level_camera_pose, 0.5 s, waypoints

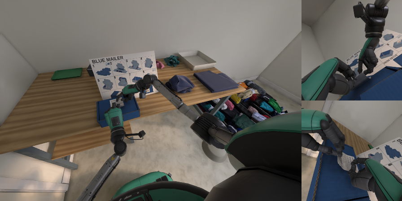R -130 477 426, -18 98 2, -98 -18 13, 0, tips 33 78 94, 29 109 121, 5 40 64, -10 38 59, -22 38 55. L -171 444 346, -30 47 83, 15 88 -44, 0, tips 15 -44 123, 23 -53 125, 6 -52 124, -10 -43 56, -22 -42 51. Base. Head -20 42. Camera 1328, 2 74 68, 100 -3 0
R467619357482598502402482513000t500500500i500500500m500500500r500500500l500500500 L457611336470547583515588456000t500500500i500500500m500500500r500500500l500500500 B500500500 E500500

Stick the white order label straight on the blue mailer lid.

R467622356482598502403482513000i499500500 Lt505467480i495522488m499522484r500501500
